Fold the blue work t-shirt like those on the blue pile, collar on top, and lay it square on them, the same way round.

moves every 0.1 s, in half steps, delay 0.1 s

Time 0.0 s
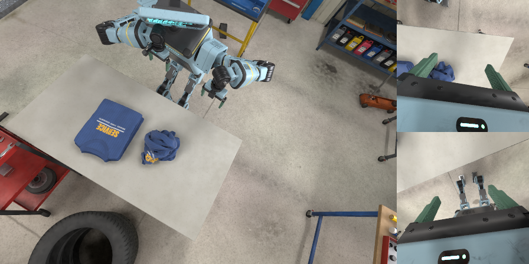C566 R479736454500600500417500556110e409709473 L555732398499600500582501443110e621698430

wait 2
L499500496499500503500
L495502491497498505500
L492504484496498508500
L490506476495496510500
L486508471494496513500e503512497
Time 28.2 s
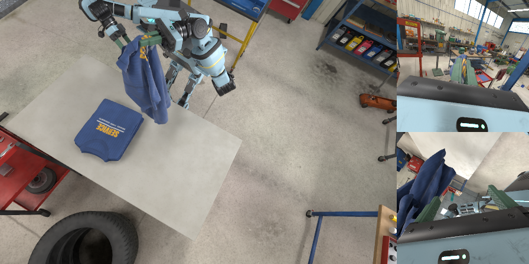C566 R443708448565557450512557581110e371713532 L471624380416492447446500584008e562690397

R484472501501516477500
R484474503501516477500
R484472503501516477500
R484472501501516477500
R481474500500516475500
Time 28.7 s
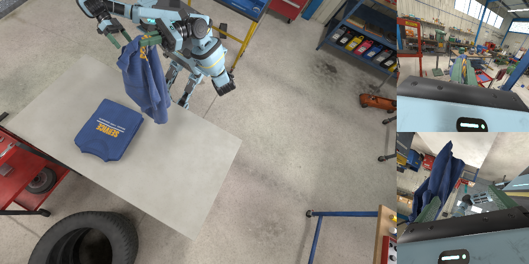C566 R438701449568543441536551578110e370715540 L471624380416492447446500584008e562690397

R479470505499516473500
R475464508501516470500
R474462511501516470500
R472464511500516468500
R472464511500516468500
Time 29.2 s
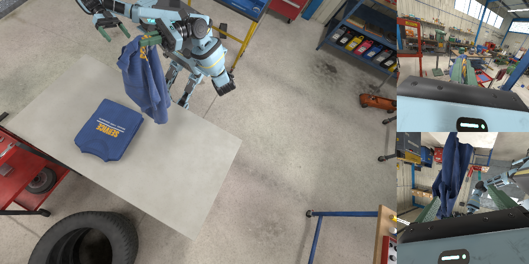C566 R432692450568525431559538571110e370718549 L471624380416492447446500584008e562690397

R472462511500516468500
R473462513500514468500e507498540
R472462518498512469500e507502540
R473462520499512471500
R472466518499510471500
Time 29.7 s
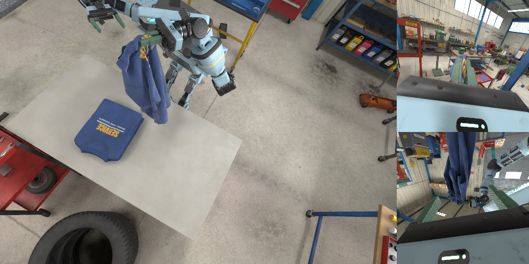C566 R424682454562506422576518562110e371720559 L471624380416492447446500584008e562690397

R472462518498510469500
R473464520498510469500
R482474515497506480500
hold
R497500499
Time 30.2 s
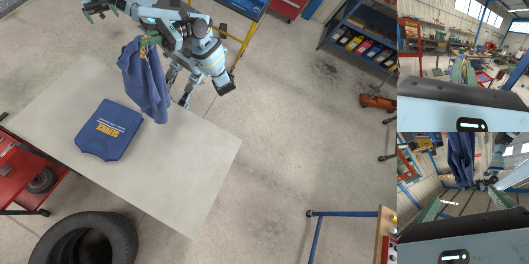C566 R418673459556491418583500556110e373721567 L471624380416492447446500584008e562690397

hold
hold
hold
hold
hold
hold
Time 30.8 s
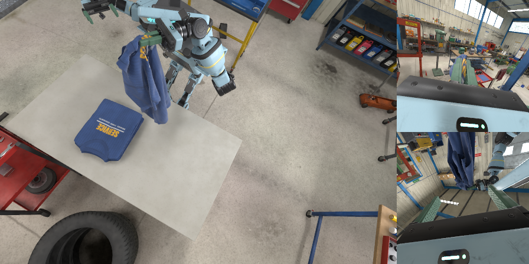C566 R418674459556491418583500556110e373722567 L471624380416492447446500584008e562690397

hold
hold
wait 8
R505490465500494500496
R509480427500488500491
R511478408500484500500
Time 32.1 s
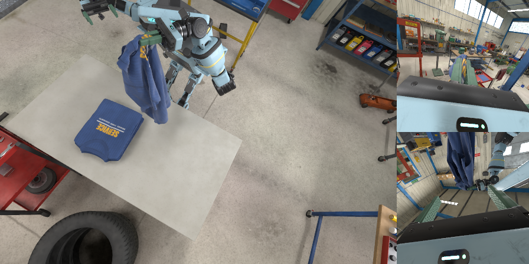C566 R419672454559491419581500559102e372721563 L471623381416492447446500584008e562690397

R511478408500484500496
R511476414500484500500
R512476416500484500496e509482394
R511476414500484500500
R511476412500484500495
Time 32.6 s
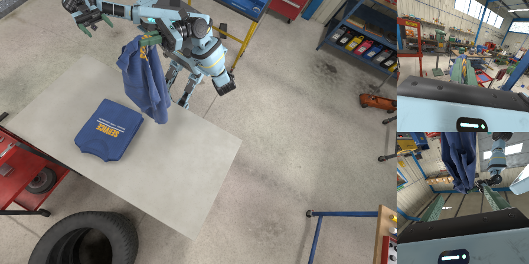C566 R422665427572492431570500572093e371716527 L471623380416492446446500584008e562690397

R509478413499486498500
R509476413499486498496
R509476413500484500500
R511476418500486500500
R506486449500492500500
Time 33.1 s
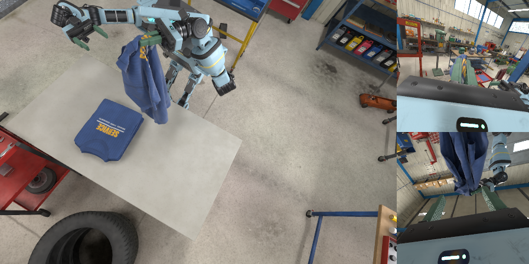C566 R425659404581492442558500581084e384710498 L471624380416492446446500584008e562690397

R501494483
hold
hold
hold
hold
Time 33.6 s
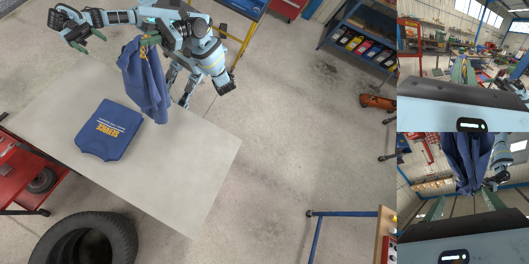C566 R425658402582492443557500582084e386709496 L470624380416492447446500584008e562690397

R502502499
R500502500
hold
hold
hold
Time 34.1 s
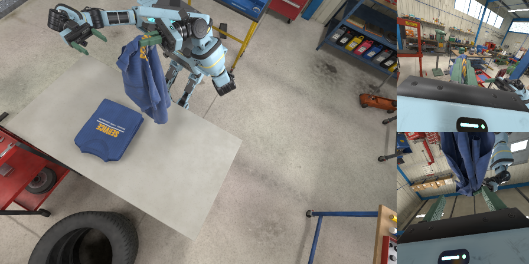C566 R425659402582492443557500582084e386709496 L471624380416492447446500584008e562690397

hold
hold
hold
hold
hold
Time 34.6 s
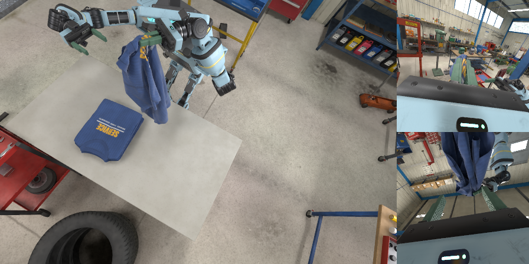C566 R425659402582492443557500582084e386709496 L471624380416492447446500584008e562690397

hold
hold
hold
hold
hold
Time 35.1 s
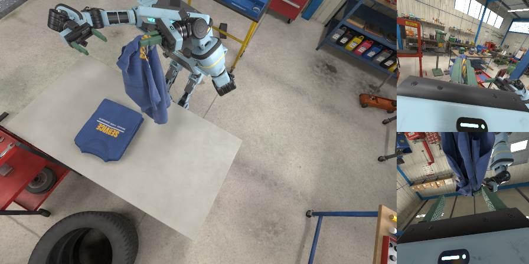C566 R425659402582492443557500582084e386709496 L471624380416492447446500584008e562690397

hold
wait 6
R528480478500498500493
R554460454499496498486
R572450444500496500500
R566454446500496500493
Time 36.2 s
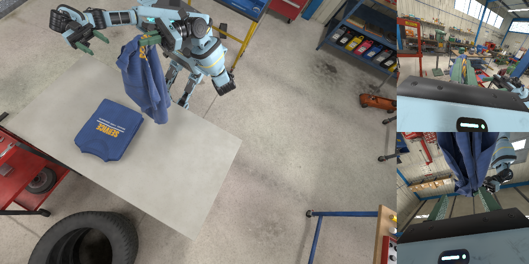C566 R432653396583491445556500583070e391705490 L470624380416492447446500584008e562690397

R547466463
R525480479
R513484487499500498500
R515486487
R518488485500498500500
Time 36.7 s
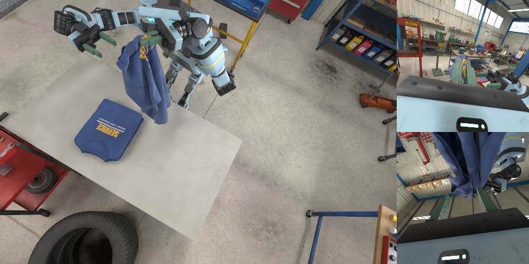C566 R442646388584491446554500584063e407696480 L470624380416492447446500584008e562690397

R518486485
R516484486e574464481
R515490489e591460482
R513498496e567470486
Re527488493
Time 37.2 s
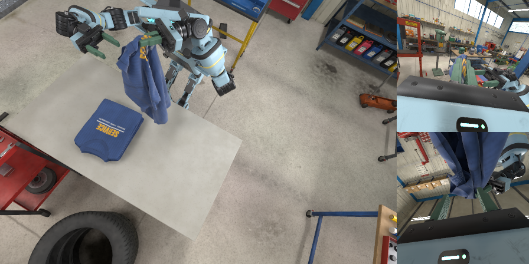C566 R447643385584491447553500585063e424688476 L471624380416492447446500584008e562690397

R498500501500500500500
R496500499
Re500498500
hold
hold
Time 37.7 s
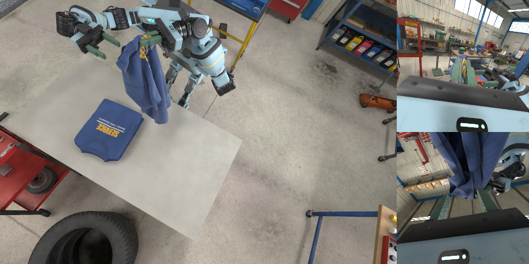C566 R447643385584491447553500585063e427687475 L470623380416492447446500584008e562690397

hold
hold
hold
hold
hold
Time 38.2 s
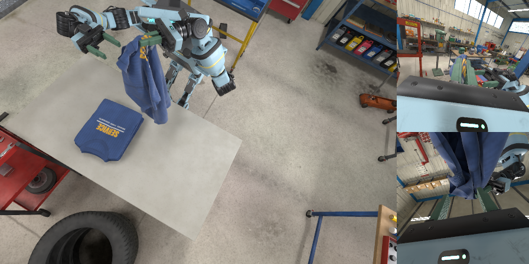C566 R447643385584491447553500585063e427687475 L471624380416492447446500584008e562690397

hold
hold
hold
hold
hold
